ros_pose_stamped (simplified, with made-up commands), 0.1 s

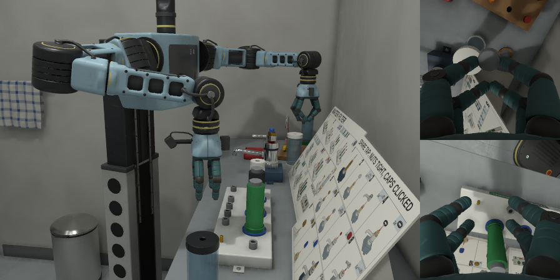R 350 -349 151, 0 0 -100, -50 87 0, 46, tips 19 -31 131, 19 31 131, -19 31 131, -19 -31 131. L 454 357 201, 1 1 -100, 86 50 1, 24, tips 18 19 131, 19 -21 131, -19 -7 127, -19 6 127. Base. Camera 675 -1070 464, -39 89 -24, 92 40 0
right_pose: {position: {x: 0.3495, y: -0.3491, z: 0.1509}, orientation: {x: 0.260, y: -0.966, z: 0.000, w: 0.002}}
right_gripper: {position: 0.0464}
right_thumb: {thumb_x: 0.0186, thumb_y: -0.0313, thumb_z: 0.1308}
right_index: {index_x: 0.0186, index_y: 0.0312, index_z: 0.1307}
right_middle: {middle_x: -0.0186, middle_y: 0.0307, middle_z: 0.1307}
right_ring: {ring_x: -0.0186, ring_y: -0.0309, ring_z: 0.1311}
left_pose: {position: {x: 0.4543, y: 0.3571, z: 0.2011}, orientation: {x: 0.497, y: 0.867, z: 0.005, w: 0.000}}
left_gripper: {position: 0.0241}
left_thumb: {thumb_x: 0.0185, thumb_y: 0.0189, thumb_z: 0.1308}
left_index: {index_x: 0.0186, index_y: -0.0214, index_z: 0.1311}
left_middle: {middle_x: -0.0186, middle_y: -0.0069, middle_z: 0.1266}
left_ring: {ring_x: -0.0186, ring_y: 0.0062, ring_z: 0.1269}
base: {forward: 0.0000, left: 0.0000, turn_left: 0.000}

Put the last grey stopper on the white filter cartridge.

right_pose: {position: {x: 0.3496, y: -0.3493, z: 0.1510}, orientation: {x: 0.260, y: -0.966, z: 0.000, w: 0.002}}
right_gripper: {position: 0.0465}
right_thumb: {thumb_x: 0.0183, thumb_y: -0.0316, thumb_z: 0.1309}
right_index: {index_x: 0.0186, index_y: 0.0317, index_z: 0.1306}
right_middle: {middle_x: -0.0186, middle_y: 0.0314, middle_z: 0.1308}
right_ring: {ring_x: -0.0186, ring_y: -0.0313, ring_z: 0.1311}
left_pose: {position: {x: 0.4518, y: 0.2888, z: 0.2154}, orientation: {x: 0.498, y: 0.867, z: 0.000, w: 0.000}}
left_gripper: {position: 0.0096}
left_thumb: {thumb_x: 0.0185, thumb_y: 0.0077, thumb_z: 0.1272}
left_index: {index_x: 0.0186, index_y: -0.0040, index_z: 0.1253}
left_middle: {middle_x: -0.0186, middle_y: -0.0035, middle_z: 0.1249}
left_ring: {ring_x: -0.0186, ring_y: 0.0028, ring_z: 0.1253}
base: {forward: 0.0000, left: -0.0003, turn_left: 0.000}
